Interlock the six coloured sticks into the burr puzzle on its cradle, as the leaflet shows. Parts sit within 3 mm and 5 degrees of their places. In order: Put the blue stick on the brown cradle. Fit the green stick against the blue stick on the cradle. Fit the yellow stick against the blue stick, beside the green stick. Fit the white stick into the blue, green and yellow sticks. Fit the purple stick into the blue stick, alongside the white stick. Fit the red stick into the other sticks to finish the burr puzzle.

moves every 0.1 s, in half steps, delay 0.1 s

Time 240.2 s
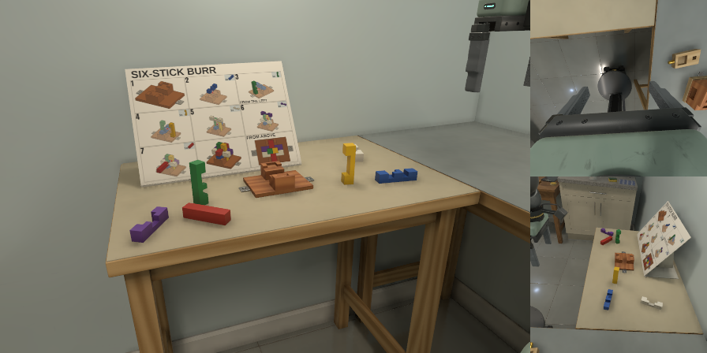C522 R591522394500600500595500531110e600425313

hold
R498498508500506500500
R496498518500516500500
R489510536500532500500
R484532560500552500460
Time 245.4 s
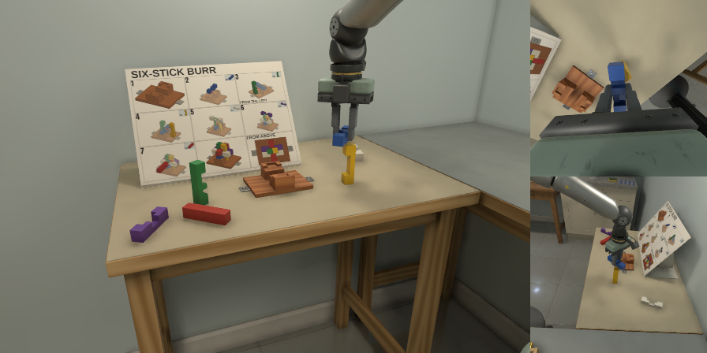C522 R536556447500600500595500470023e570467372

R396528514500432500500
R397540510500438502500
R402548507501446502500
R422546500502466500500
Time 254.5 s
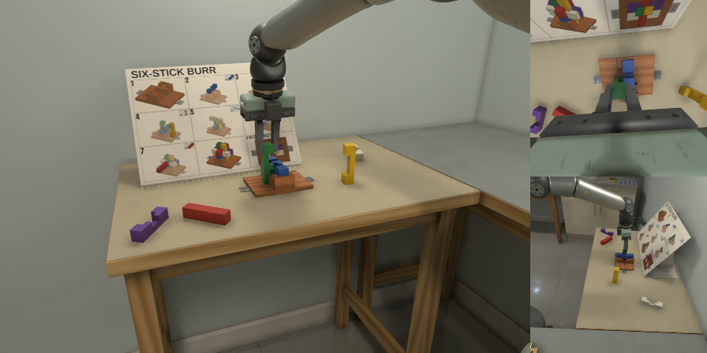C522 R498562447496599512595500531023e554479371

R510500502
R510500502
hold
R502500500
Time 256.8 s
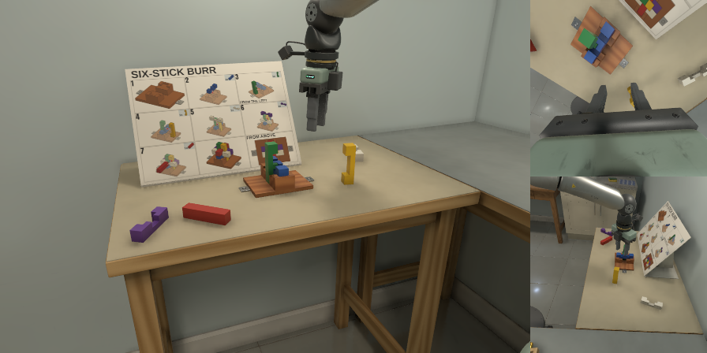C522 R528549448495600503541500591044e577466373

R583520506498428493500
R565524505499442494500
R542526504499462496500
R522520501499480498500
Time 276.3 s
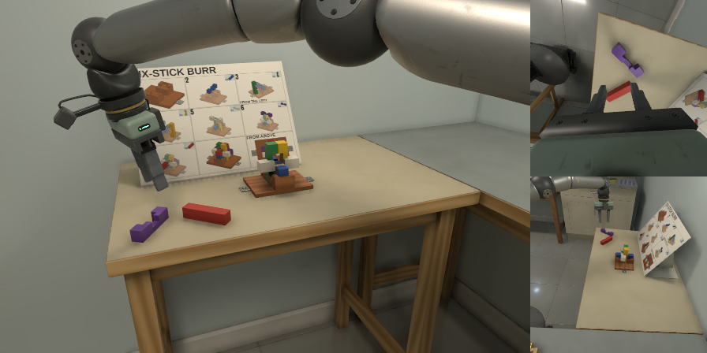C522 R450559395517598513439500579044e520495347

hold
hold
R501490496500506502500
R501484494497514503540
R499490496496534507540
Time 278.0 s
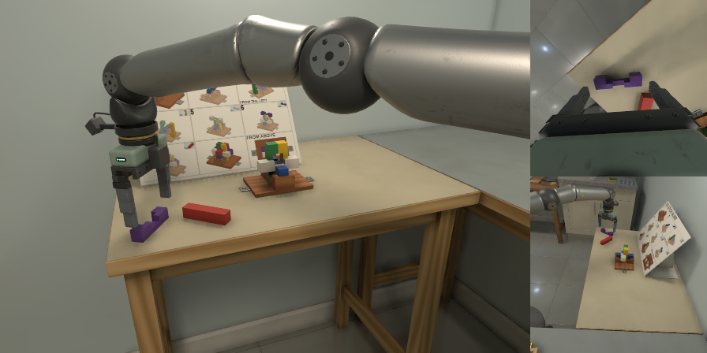C522 R444574399500600500523500597110e520508351

hold
hold
R500512500
R500524500
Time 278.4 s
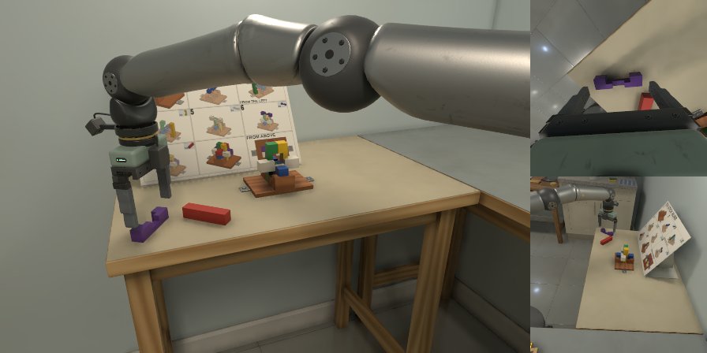C522 R444574399500600500523500597110e521508351

R500536500
R500538500
R498528500
R498514500
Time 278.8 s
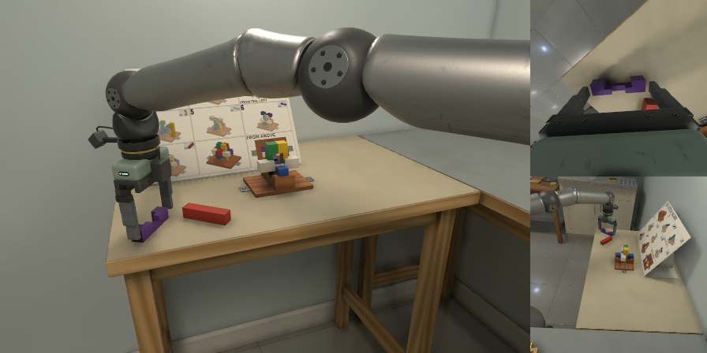C522 R444581399500600500523500597110e520512352

hold
hold
R500498500500500502475
hold
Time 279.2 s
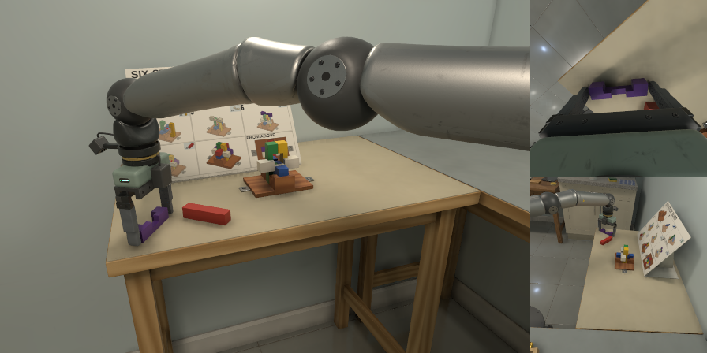C522 R444583398500600500523500597110e520512352

hold
hold
hold
hold
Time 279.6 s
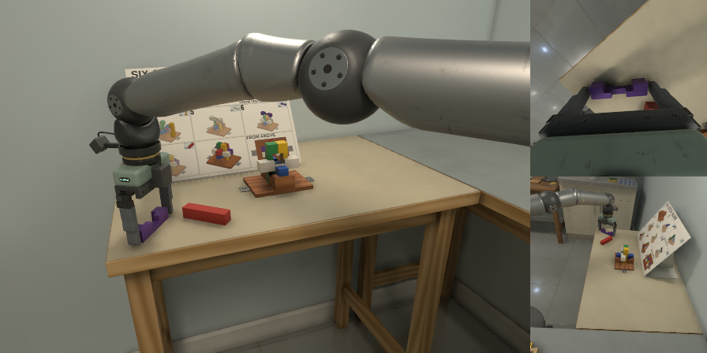C522 R444582398500600500523500597095e520511352

hold
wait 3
R500486500
R503470503500498500500
R521456517500482500500
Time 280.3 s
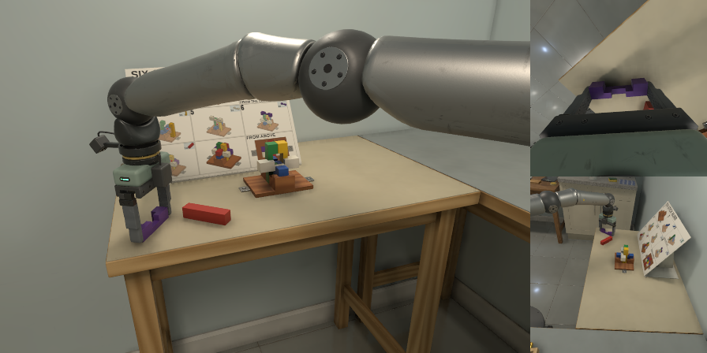C522 R444580399500600500523500597095e521509352

R537452534500462500500
R552452548500446500500
R563454554500436498500
R568458559500432498500
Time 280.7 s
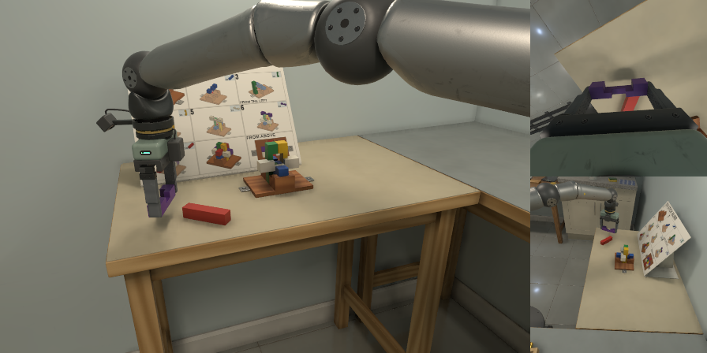C522 R453570407500600500491500600095e529497359

R568462559500432500500
R568464561500430500500
R568464561500430500500
R568468561500430500500
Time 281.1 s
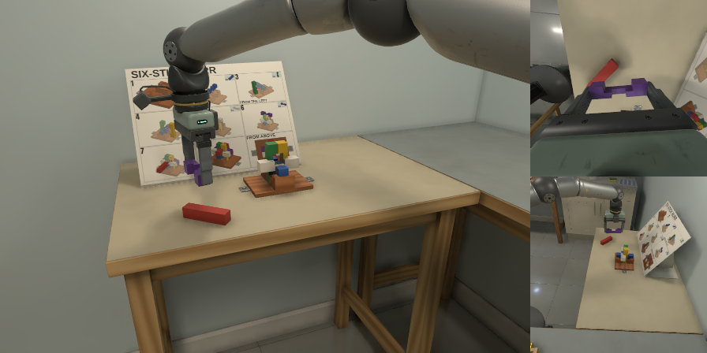C522 R467562420500600500442500581095e539490366

R570470560500430500500
R570472560500428498500
R568474561500428498500
R568478561500428500500
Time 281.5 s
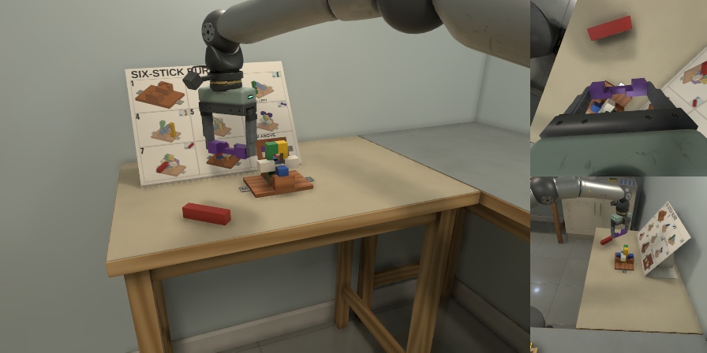C522 R481556432500600500411500546095e546488371

R569480562500430500500
R568484559500432500500
R561492554500436500500
R544506539500452500500
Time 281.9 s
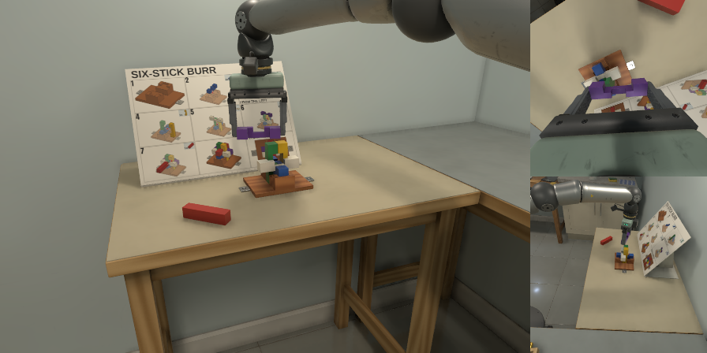C522 R495551446500600500400500494095e553492376

R525518524500472500500
R510518511500486500500
R503512503
hold
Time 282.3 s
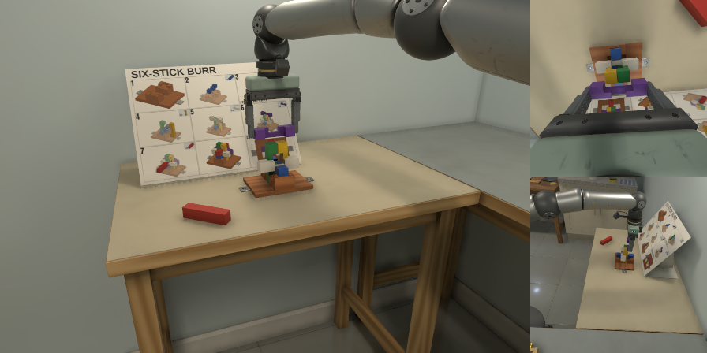C522 R502554452500600500405500469095e555497379

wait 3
R500500500
hold
hold
R500502500
R500504502
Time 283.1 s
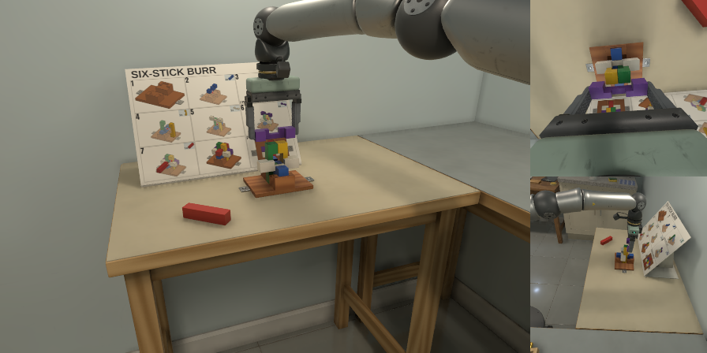C522 R502555452500600500405500469095e555497379

R500506502
R500508500
R500510500
R500510500
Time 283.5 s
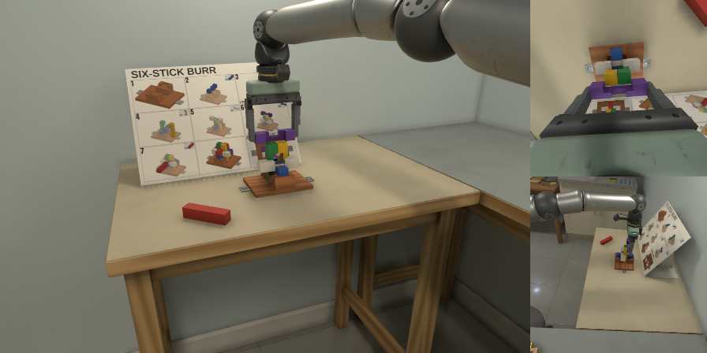C522 R502556452500600500405500469095e555497379

R500512500
R500510500
R500510500
R500510500
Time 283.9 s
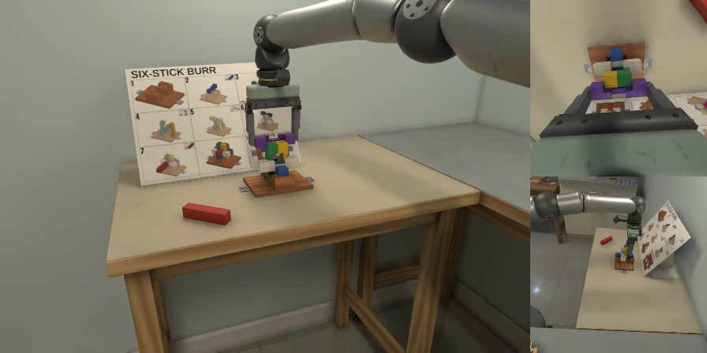C522 R502559452500600500405500469095e555498379

R500510500
R500512500
R500512500
R500510500
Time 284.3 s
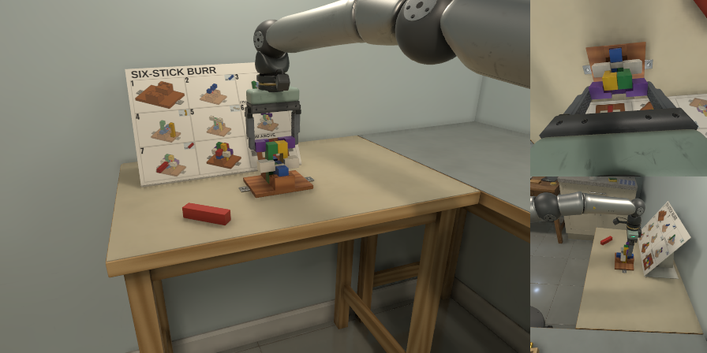C522 R502561452500600500405500469095e556498380

R500510500
R500512500
R500512500
R500510500
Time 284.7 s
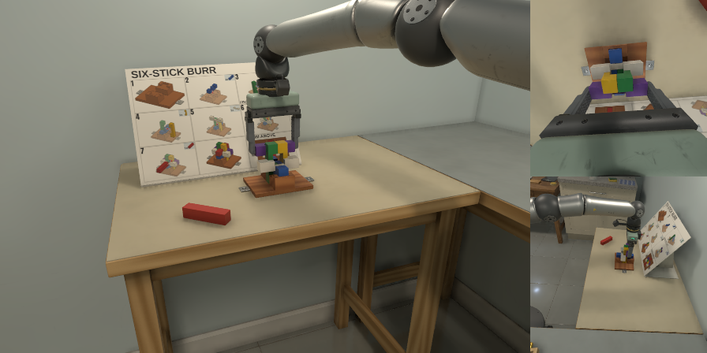C522 R502563452500600500405500469095e556499380

R502510500
R502510500
R500510500
R500510500
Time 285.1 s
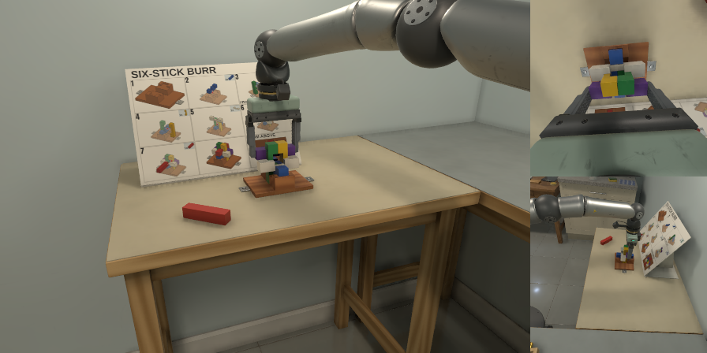C522 R502566452500600500405500469095e556499380

R500510500
R500510500
R500512500
R500512500
